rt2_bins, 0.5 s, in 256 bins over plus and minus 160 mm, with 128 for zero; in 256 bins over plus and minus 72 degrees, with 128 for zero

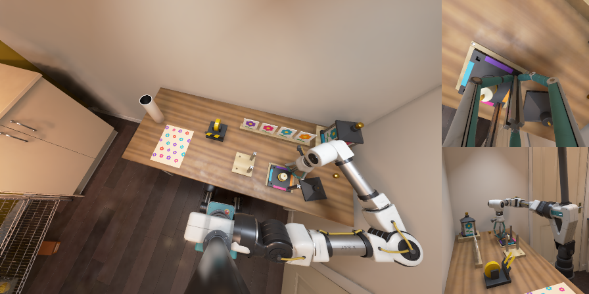R 398 -369 892, 0 -5 -100, -11 -99 5, 13, tips 0 -11 198, 12 6 198, -12 7 198. Base. Camera 145 2 1746, 35 7 -93, 19 -98 -1

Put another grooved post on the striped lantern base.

0 128 128 134 128 128 128 255 128 128 128 128 128 128 128 128 128 128 128 128
